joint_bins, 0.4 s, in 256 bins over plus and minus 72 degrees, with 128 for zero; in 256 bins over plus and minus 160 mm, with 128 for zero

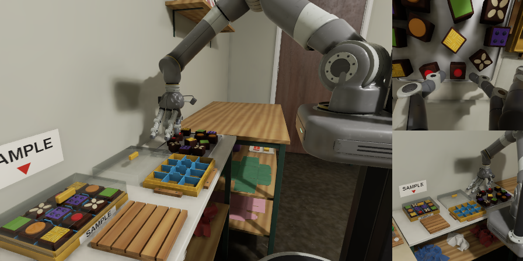R joints 38 47 29 92 -40 57 -106, 631 -174 63, 0 3 -100, -1 100 3, 52, tips 0 -39 176, 30 124 157, 0 37 178, -30 125 157. Torso joints 706. Camera 241 657 336, 31 -91 -28, -95 -32 0

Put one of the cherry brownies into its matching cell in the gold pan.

127 131 127 127 127 125 129 66 128 134 128 128 128 128 128 122 128 128 128 128 128
